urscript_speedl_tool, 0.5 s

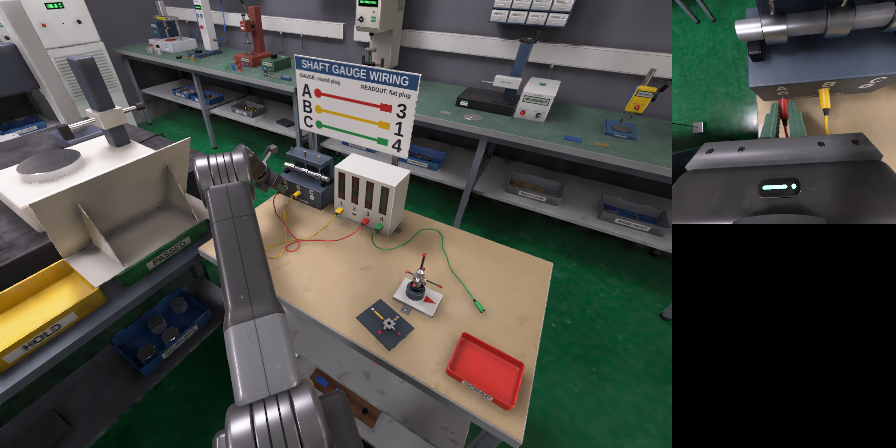R -202 627 955, 33 80 50, 83 0 -56, 12. Base. Camera 681, 0 64 77, 100 0 0

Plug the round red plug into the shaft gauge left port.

speedl(in_tool([0.018, -0.001, 0.013, 0.00, 0.00, 0.00]), a=5)
rq_move(255)
set_base([0.000, 0.000, 0.000])
